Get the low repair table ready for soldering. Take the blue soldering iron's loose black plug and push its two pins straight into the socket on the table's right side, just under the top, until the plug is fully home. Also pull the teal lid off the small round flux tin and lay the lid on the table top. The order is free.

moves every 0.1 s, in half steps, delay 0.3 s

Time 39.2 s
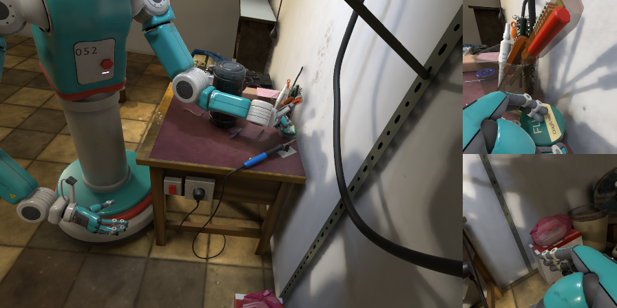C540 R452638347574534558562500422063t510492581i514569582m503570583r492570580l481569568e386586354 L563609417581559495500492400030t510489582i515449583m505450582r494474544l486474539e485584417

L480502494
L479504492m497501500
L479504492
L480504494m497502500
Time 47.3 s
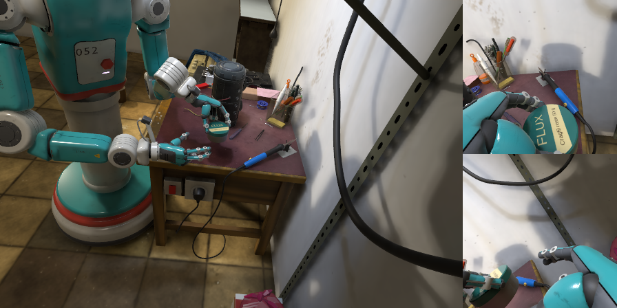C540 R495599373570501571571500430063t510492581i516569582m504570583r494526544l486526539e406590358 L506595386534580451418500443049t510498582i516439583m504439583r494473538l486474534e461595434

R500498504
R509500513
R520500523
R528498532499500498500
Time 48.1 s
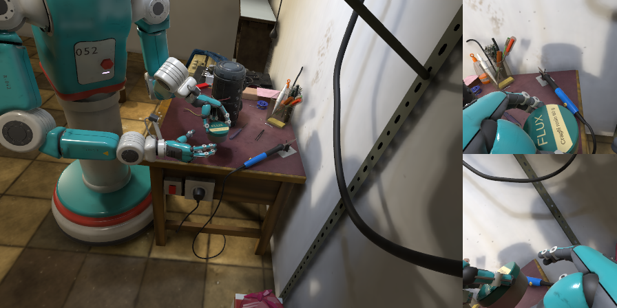C540 R500598378570500571571500430063t510492581i516569582m504570583r494526544l486526539e411591363 L506595386534580451418500442049t511498582i515439583m503439583r494473538l486473534e461595434

R512498516
R509498511
R505500508
hold
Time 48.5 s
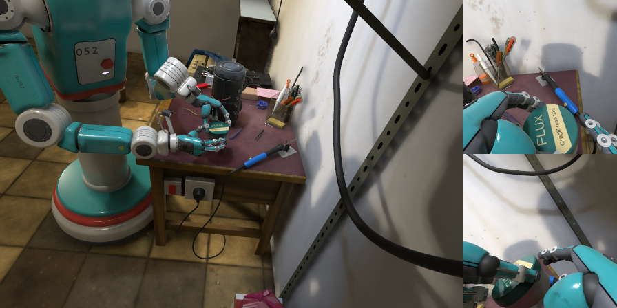C540 R504598383570500571571500430063t510492581i516569582m504570583r494526544l486526539e415591367 L506595386534580451418500442049t509498582i516439583m504439583r493472537l486472534e461595434

R498498501
Rt500505501i500496501m500495500
Rt500514501i500486501m500488500 Lt505465491i498520498r500499499l500500499
Rm500488500
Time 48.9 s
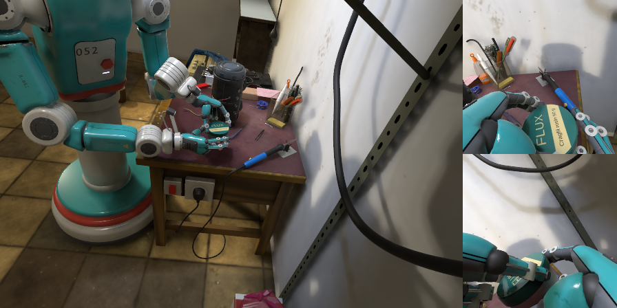C540 R506599385570500571571500430063t510492581i516569582m504570583r494526543l486526539e416591368 L506595386534580451418500442049t508498582i516439583m505438583r493472537l486472534e461595434

Rt500510500i500491500m500489500
Rt500503501i500501500m500498500
Rt501516500i500495501m500493499r500500498l500500499
Rt501529496i499488500m500488498l500500498
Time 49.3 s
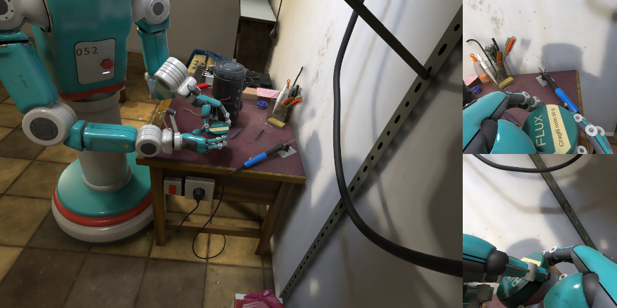C540 R506599385570500571571500430048t510502582i515560583m504561583r494526543l486526539e417591368 L506594386534580451418500442049t508498582i516439583m505439583r493471537l486472533e461595434

Rt502530495i499486500m500485498
Rt502529494i500485499m499483497r500500498l501500498 Lt505464491m499519496
Ri500485499
Rr500500498l500500498
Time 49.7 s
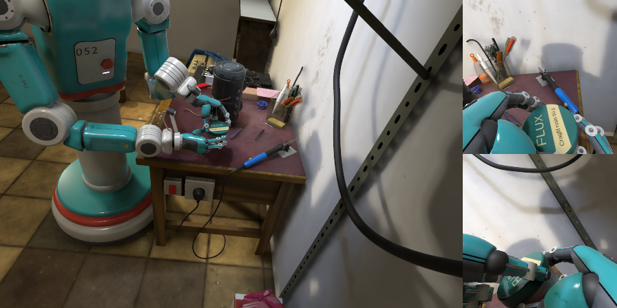C540 R506599385570500571571500430046t510504583i515560583m504561583r494526542l486526538e416591368 L506595386534580451418500442049t509498582i516439583m505439583r493471537l486472533e461595434

Rr500500498
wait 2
L497496499
hold
L499492498
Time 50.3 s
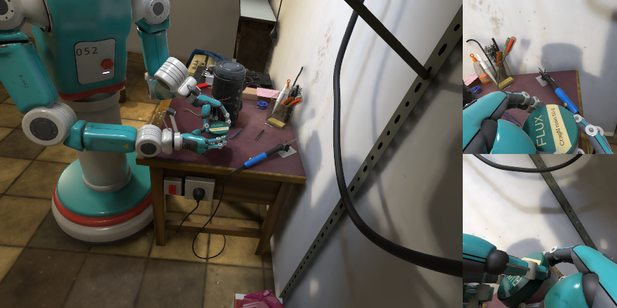C540 R506599385570500571571500430046t510504583i515560583m504560583r494526539l486526535e416591368 L506595386534580451418500443049t509498582i515439583m504439583r493471537l486472533e461595434

L500488500
L498488501
L498488501
Rt497529493m499485497r500501499l500501499 L498486501
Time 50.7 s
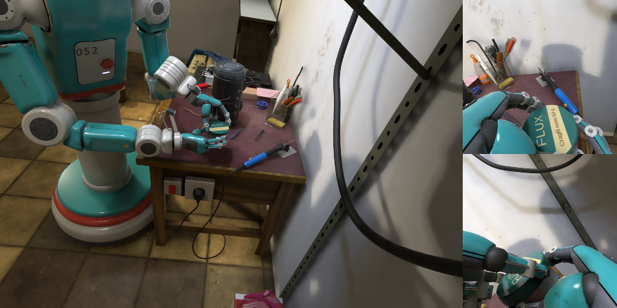C540 R506598385570500571571500430046t512504583i515560583m504560583r494526539l486526535e416591368 L506593386534580451418500443049t508498582i515439583m503439583r493471537l486472533e461595433

L498486501
L498484501m501517497
L498480501
Rt503529494r499501499l500501499 L497480499
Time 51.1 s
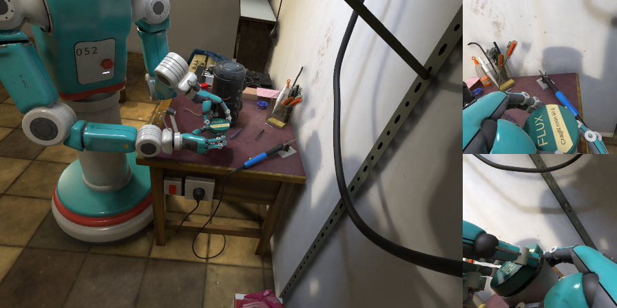C540 R506599385570500571571500430046t509504582i515559583m504560583r494527538l486527534e416591368 L506591386534580451418500442049t511498582i515439583m503439583r493471537l486472533e462595432

L497482499t501464491
hold
L498496501
hold
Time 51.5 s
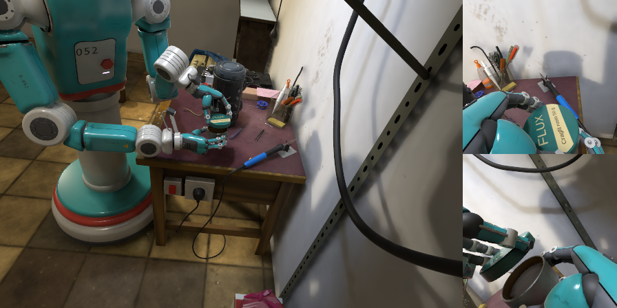C540 R506599385570500571571500430046t508504582i515559583m504560583r493528537l486528534e416591368 L506587386535580451418500442049t511498582i515439583m504439583r493471537l486472533e463594429

hold
R491498494503500501500t504530494 L510500508500496500500
R482498483 L522504519500490500500
R471498473502500503500 L534512528500486500500
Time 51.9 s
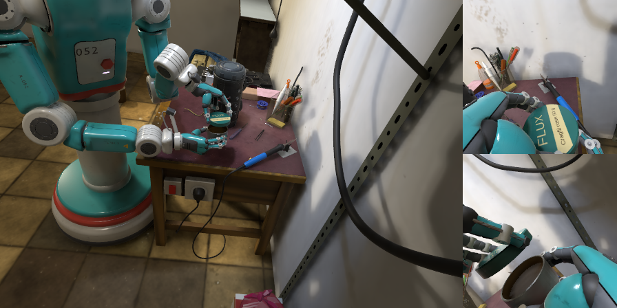C540 R506599385570500571571500430046t509504582i515559583m504560583r493528537l485528533e416591368 L506587386534580451418500442049t510498582i515439583m504439583r493471537l486472533e463594429

R464498466503500505500 L542520532500484500500
R459498462505500504500 L535538530499486498500e502500529
R460498464505500504500 L523556521499490498500t501464491e501498539
R469498470 L512570511500494500500e500496540
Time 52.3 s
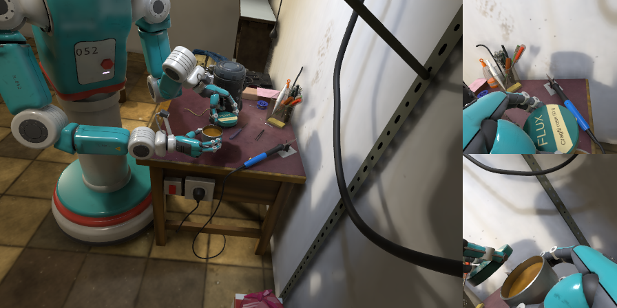C540 R500599380570500571571503430046t510504582i515559583m504560583r493528537l485528533e411591364 L513590391539580454424499435049t510498582i515439583m504439583r493471537l486472533e464594432

R477500479502500503500 L503574505e493498530
R486500490 L498570501e487500518
L498562501e487500509
L498542501e492500503
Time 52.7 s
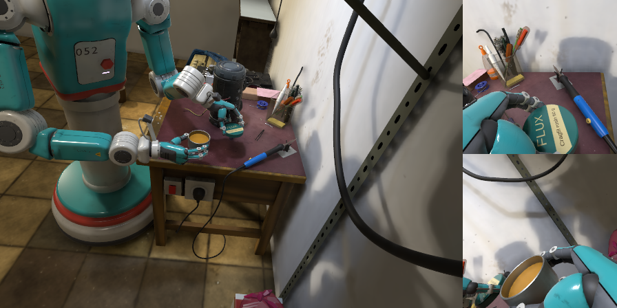C540 R494599373570500571571507430046t510504582i515559583m504560583r493528537l485528533e405590358 L517604394541580456427500432049t508498582i515439583m504439583r493471537l486472533e463594440

R500498500 L498524501e497500499
L498516501e499500498
L498514501e501500497
Rt501530494 L498512501
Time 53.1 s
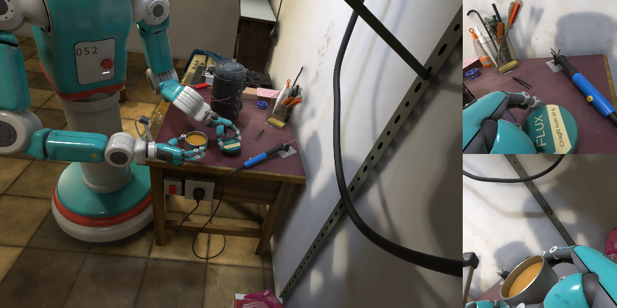C540 R493599373570500571571507430046t510504582i515559583m504560583r493528537l485528533e404590357 L517613394541580456427499432049t508498582i515439583m504439583r493471537l486472533e461594442

L498508501t503472496i499515500m500514499
L499504498t501490500i500505500m500505500
Lt500501500i500499500m500499500
L500500500t500503500i500497500m500497500
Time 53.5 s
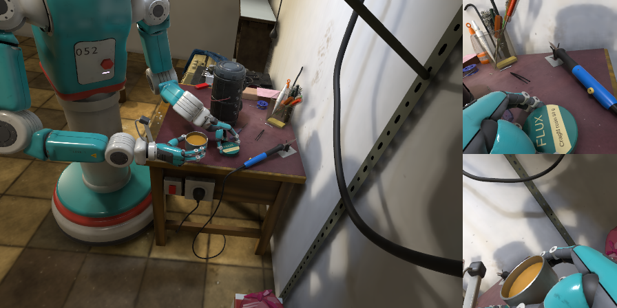C540 R493599372570500571571507430046t510504582i515559583m504560583r493528537l485528533e404590357 L517616394541580456427500432049t508498582i515439583m504439583r493471537l486472533e461594442

Lt500504500i499495500m500495500
Lt501510498i499494500m499491500r500501503l500502502
Lt502507499i500495500m499491500r500501502l500501503
Lt502503499m498492499r500501504l501502503
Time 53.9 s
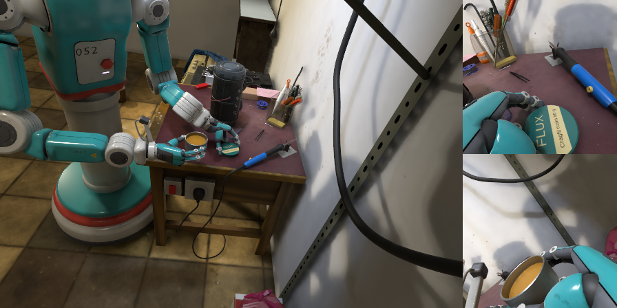C540 R493599372570500571571507430046t510504582i515559583m504560583r493528537l485528533e404590357 L517617394541580456427500432056t508502582i516436583m505436583r493471537l486472533e461594442

Ll501500503
Lt500499501
Lm499500500r500500501l500500502
Lr500500501
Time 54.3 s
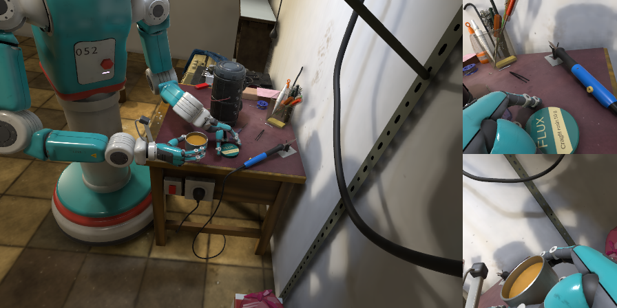C540 R493599372570500571571507430046t510504582i515559583m504560583r493528537l485528533e404590357 L517617394541580456427500432063t510508581i516432583m504427582r493473541l486474537e461594442

Lm499502500r500500501l500500501
Lm499502501r500500501l500500501
Lm499503501
Lm500503501
Lm500504501
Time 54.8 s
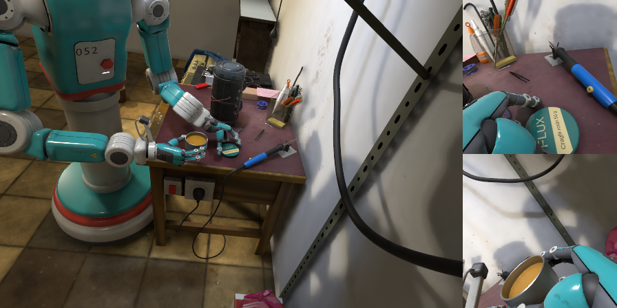C540 R493599372570500571571507430046t510504582i515559583m504560583r493528537l485528533e404590357 L517617394541580456427500432063t510508581i516432583m504427582r493473543l486474539e461594442

R498498501 L498498501
L498492501m499504501r500501501
L498486501
L500476500m500501500
R499498503 L500464500m501499499
R506498510 L498436501
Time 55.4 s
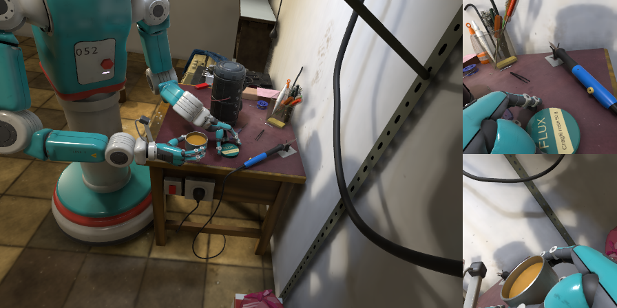C540 R493599372570500571571507430046t510504582i515559583m504560583r493528537l485528533e404590357 L517615394541580456427499432063t510508581i516432583m503431583r493473543l486474539e461594442

R515498516 L498412501e526500481
R524498527 L492402495500502500500e534498471
R533498536 L484408489502506499500
R538498540 L465438479500512500500
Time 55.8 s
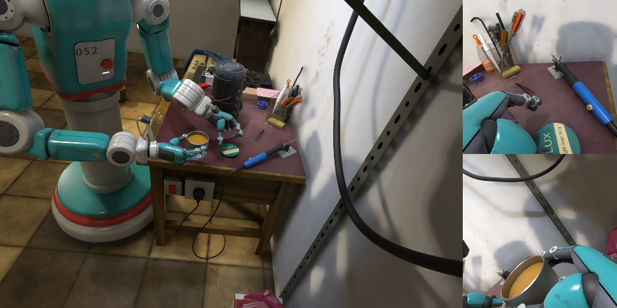C540 R495599374570500571571507430046t510504582i515559583m504560583r493528537l485528533e405590358 L517605394541580456427499432063t510508581i516432583m504431582r493474544l486474539e462594441

R536498538 L452472469499518498500
R529498531 L455490470499516498500
R520498523 L466496477500512500500
R510498512 L481498489
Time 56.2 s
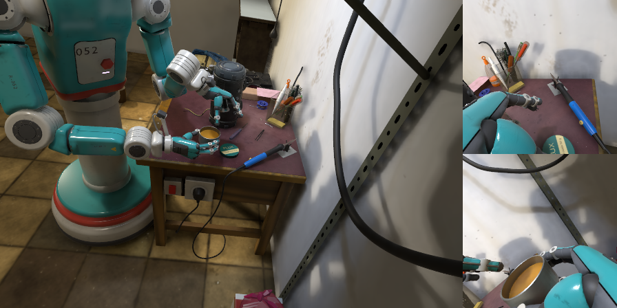C540 R503599382570500571571507430046t510504582i515559583m504560583r493528537l485528533e413591366 L510590390537580453422500438063t510508581i516432583m504430582r493474544l486474539e466594434

hold
hold
hold
hold
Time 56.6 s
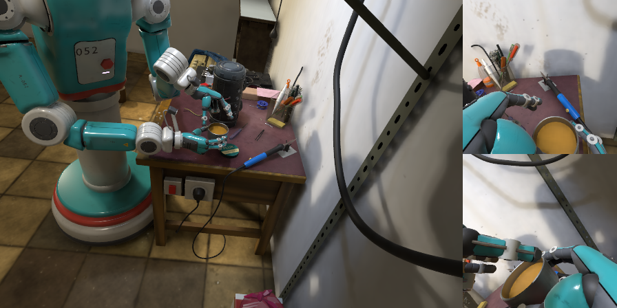C540 R506599385570500571571507430046t510504582i515559583m504560583r493528537l485528533e416591368 L506589386535580451419500442063t510508581i516432583m504430582r493474544l486474539e464594432

R497498499
R496498498
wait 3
L499506498
L499512498
Rt503530494 L499518498
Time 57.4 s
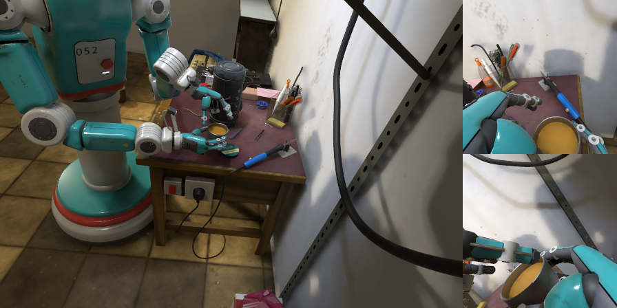C540 R506599385570500571571507430046t510504582i515559583m504560583r493528537l485528533e416591368 L506589386535580451419500442063t510508581i516432583m504430582r493474544l486474539e464594432

L499520498
L499518498
L500514500e505500508
L500510500
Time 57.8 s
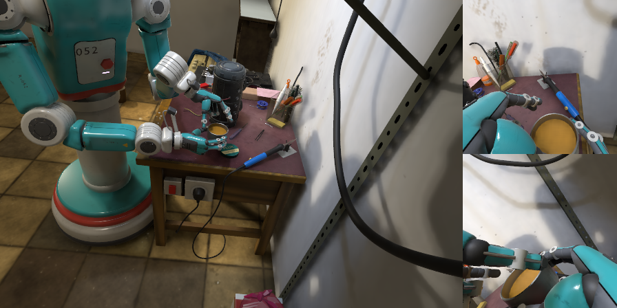C540 R506599385570500571571507430046t510504582i515559583m504560583r493528537l485528533e416591368 L506593386535580451419500442063t510508581i516432583m504430582r493474544l486474539e463595434

L498508501
hold
hold
hold
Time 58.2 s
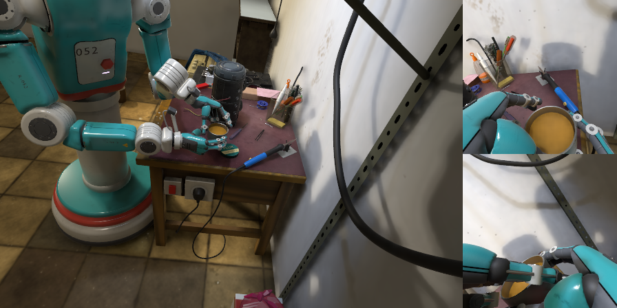C540 R506599385570500571571507430046t510504582i515559583m504560583r493528537l485528533e416591368 L506596386535580451419500442063t510508581i516432583m504430582r493474544l486474539e463595436

Lt500485501i500510500m500513500
hold
Lt500488500i500510499m500512500
Lt501500500i500498500m500501500
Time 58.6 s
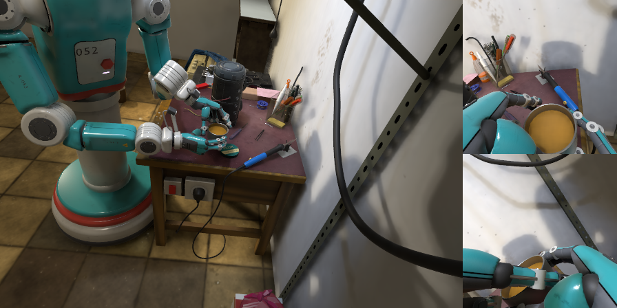C540 R506599385570500571571507430046t510504582i515559583m504560583r493528537l485528533e416591368 L506596386535580451419500442060t510504582i516435583m504434583r493474544l486474539e463595436

Lt501493501i500501501m500504500r500500499l500500499
Lt501484500i499505501m500507499r500500498l501500498
Lt501482499i499508501m500509499
Li499508500m500511499r500500498l501500498
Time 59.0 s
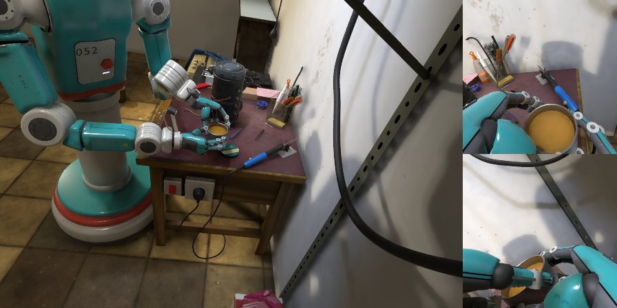C540 R506599385570500571571507430046t510504582i515559583m504560583r493528537l485528533e416591368 L506596386535580451419500442048t510497583i516439583m504439583r493474543l486474539e463595436

Lr500500498
Lt500483498i500508500l500500498
Lr500500498
Rt500515499i500493500m500492499
Rt500501500i500500501m500499500
Rt500498500i500502500m500502500
Rt500496500i500504500m500504500
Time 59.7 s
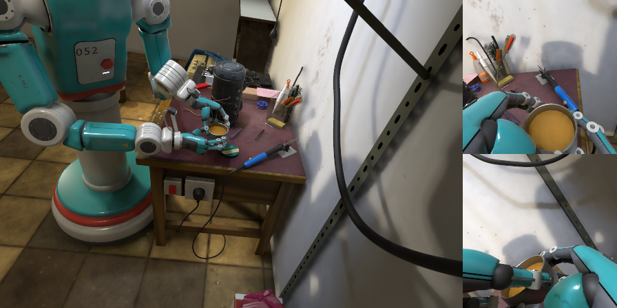C540 R506599385570500571571507430046t510504582i515559583m504560583r493528537l485528533e416591368 L506596386535580451419500442046t510496582i516440583m504440583r493474539l486474535e463595436

Rt500489498i500506499m500509500r500500501l500500501
Ri500507499r500498502l501498502
Rt500494499r500499504l500499503
Rr500499502l500499504
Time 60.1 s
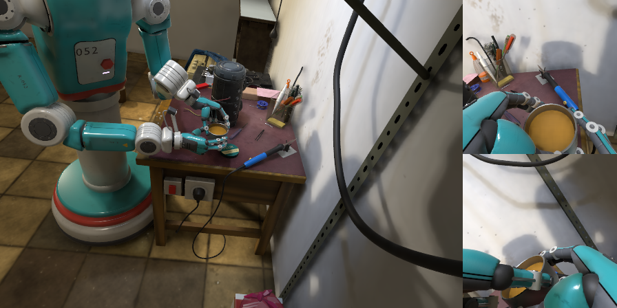C540 R506599385570500571571507430054t510500582i515563583m504563583r493528537l485528533e416591368 L506596386535580451419500442046t509496582i516440583m504440583r494474539l486474535e463595436

Rr500500502
Rl501500502
R493498497r500500501
R485498488r500500501
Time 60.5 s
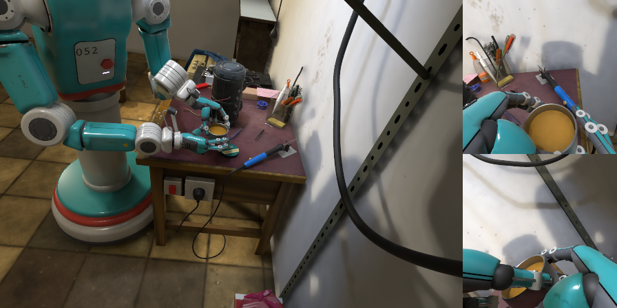C540 R506599385570500571571507430063t510492581i515569582m504570583r493526540l485526538e416591368 L506596386535580451419500442046t509496582i516440583m504440583r494474539l486474535e463595436

R474498478r500500501l500500501 Lt502483499i499507500r500499499l500499499
R465498468r500500501
R454496458r500500501
R445492452r500500501
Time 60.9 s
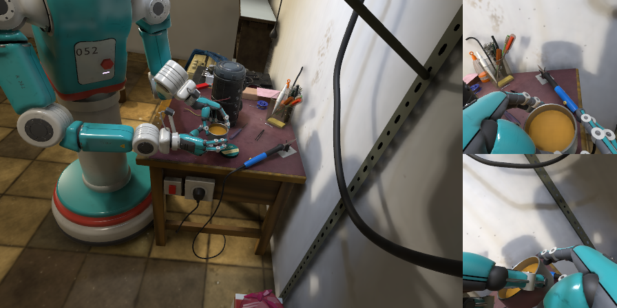C540 R503599382570500571571507430063t510492581i515569582m504570583r493527542l486526539e413592366 L506596386535580451419500442046t509496582i516440583m504440583r494474539l486474535e463595436

R436488448r500500501
R431484447
R435484451
R450488463
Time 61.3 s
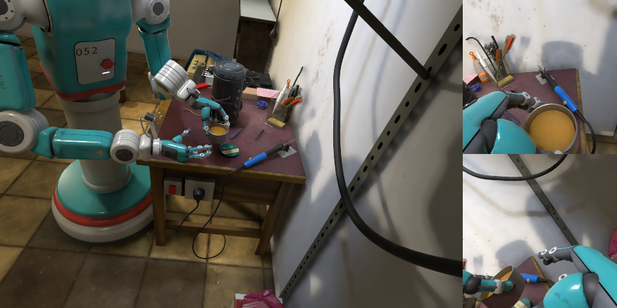C540 R492597372570500571571507430063t510492581i515569582m504570583r493527543l486526539e402590357 L506596386535580451419500442046t510497583i516440583m504440583r494473538l486473534e463595436

R469492477
R486496490
hold
R499498503
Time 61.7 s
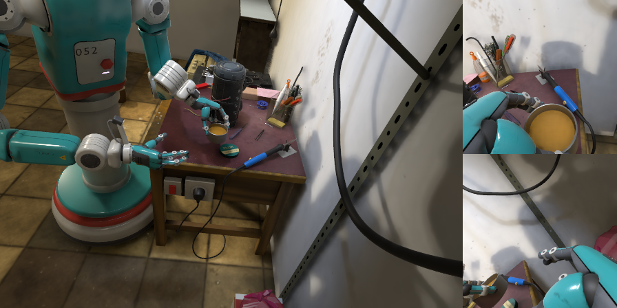C540 R481595364570500571571507430063t510492581i515569582m504570583r493527543l486526539e392585349 L506596386535580451419500442046t510497583i516440583m504440583r494473538l486473534e463595436

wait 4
R499500503
hold
hold
Lt500482498m500509499r500499499l500499499
hold
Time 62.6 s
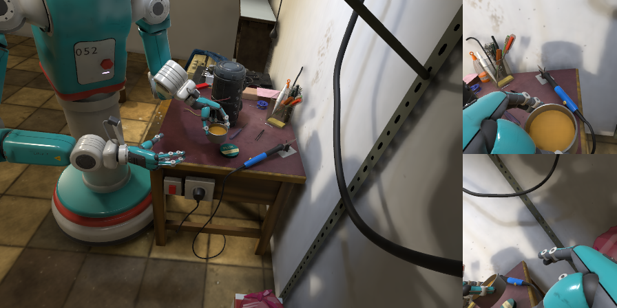C540 R481595363570500571571507430063t510492581i515569582m504570583r493527543l486526539e392584349 L506596386535580451419500442046t510497583i516440583m504440583r494473538l486473534e463595436

L501498502
L508498502500498500500
L525496505500488500500
L551494513500476500500
L579490523500464500500e525494461
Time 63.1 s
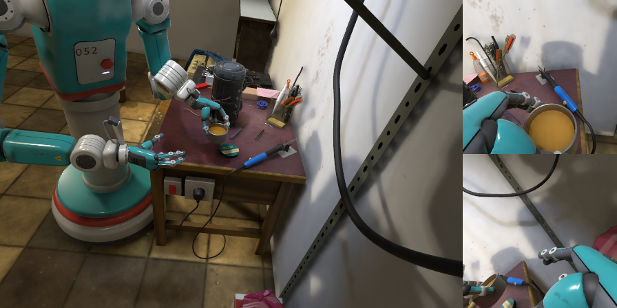C540 R481595363570500571571507430063t510492581i515569582m504570583r493527543l486526539e392584349 L506596386535580451419500442046t509496582i516440583m504440583r494472537l486472533e463594435

L603486539502452499500e533490448
L617486556502442499500e542484443
L619490571499436498500e549476443
L609496582499434498500e549470447
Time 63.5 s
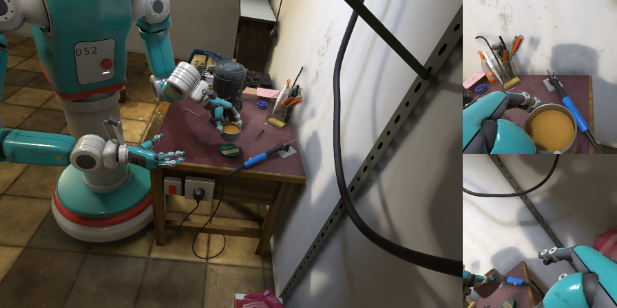C540 R481595363570500571571507430063t510492581i515569582m504570583r493527543l486526539e392584349 L520595389544580459432500427046t509496582i516440583m504440583r494472537l486472533e469593428

L593508586500438500500e545468452
L573524581500444500500e539468456
L552538566500452500500e531468463
L534548545500462500500e523472469
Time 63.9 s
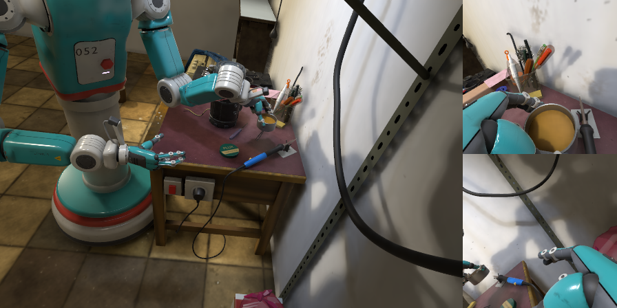C540 R481595363570500571571507430063t510492581i515569582m504570583r493527543l486526539e392584349 L544594405558580483472500404046t509496582i516440583m504440583r494472537l486472533e478588417

L518552524502474499500t502483499m500510499e516476473
L507546507502484499500e511482476
L500536496499492498500e508484483
L497522495499496498500e505490490
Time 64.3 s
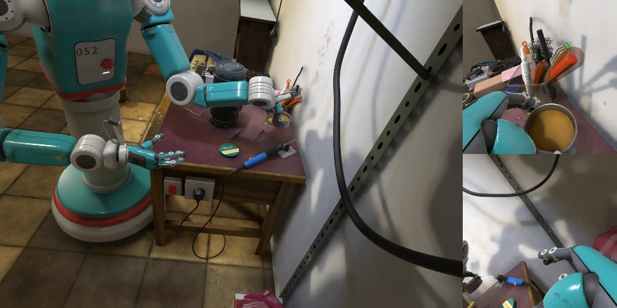C540 R481595363570500571571507430063t510492581i515569582m504570583r493527543l486526539e392584349 L555603418560580502504500400046t509496582i516440583m504440583r494472537l486472533e483582410

L496510498500498500500
L497502499
hold
hold
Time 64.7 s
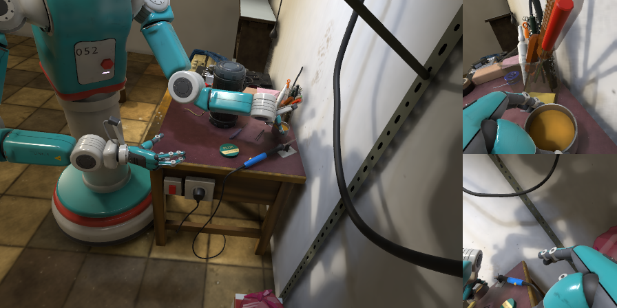C540 R481595363570500571571507430063t510492581i515569582m504570583r493527543l486526539e392584349 L555610417560580505509500400046t510496583i516440583m504440583r494472537l486472533e484580408

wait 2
L498500501
L499504503
L500506504
L498508504
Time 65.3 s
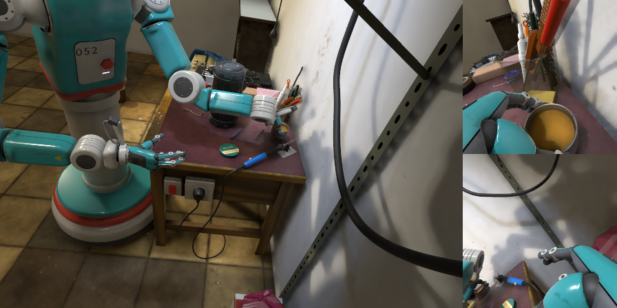C540 R481595363570500571571507430063t510492581i515569582m504570583r493527543l486526539e392584349 L555610417560580506510500400046t510496583i516440583m504440583r494472537l486472533e484580408

L497508502
L498508501
L498506501
L497506502
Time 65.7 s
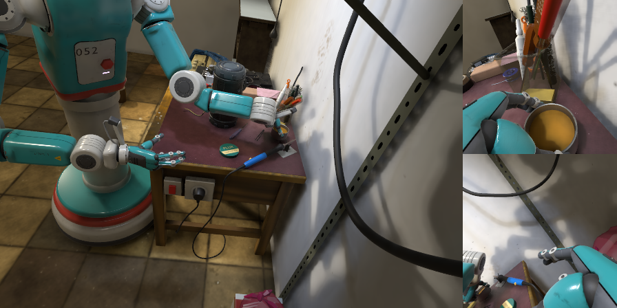C540 R481595363570500571571507430063t510492581i515569582m504570583r493527543l486526539e392584349 L555612417560580506509500400046t510496583i516440583m504440583r494472537l486472533e484580409

L497504502t500488499i500505500m500507499
L498502501t500497500i500501500m500502500
L498500501t500502500i500498500m500498500
Lt500504500i500496500m500496500
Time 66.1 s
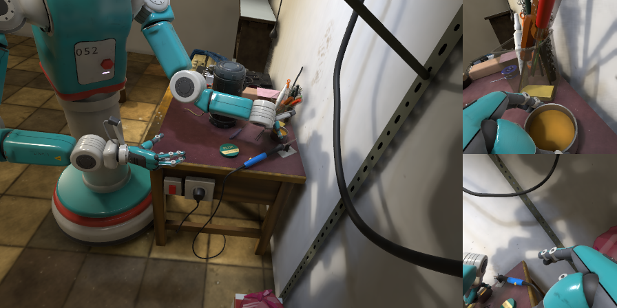C540 R481595363570500571571507430063t510492581i515569582m504570583r493527543l486526539e392584349 L555614417560580506510500400046t510497583i516440583m504440583r494472537l486472533e485580409

Lt500506500i500494500m500493500r500500501l500500501
Lt500508499i500494500m500492500l500501502
Li500496499r500501504
Lt500504499l500501503
Lr500500502
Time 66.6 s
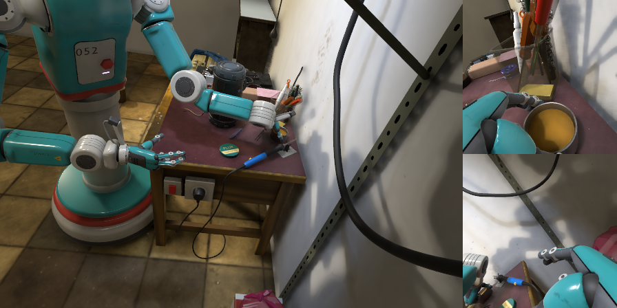C540 R481595363570500571571507430063t510492581i515569582m504570583r493527543l486526539e392584349 L555614417560580506510500400059t510502582i516434583m504434583r494472538l486472534e485580409

Li500497499r500500503l500500503
Ll501500502
hold
hold
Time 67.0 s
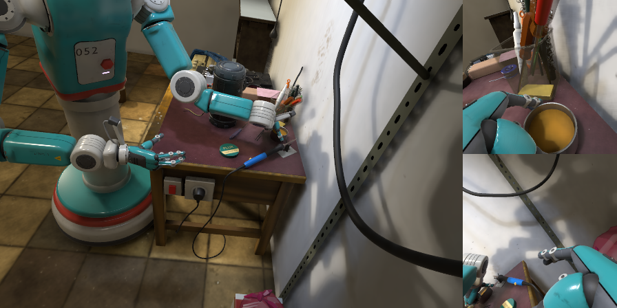C540 R481595363570500571571507430063t510492581i515569582m504570583r493527543l486526539e392584349 L555614417560580506510500400063t510507581i516433583m505430583r494473542l485474538e485580409

L498490501
L497480502
L494470499499502498500
L489462490500506500500
L468456466500518500500e465516489
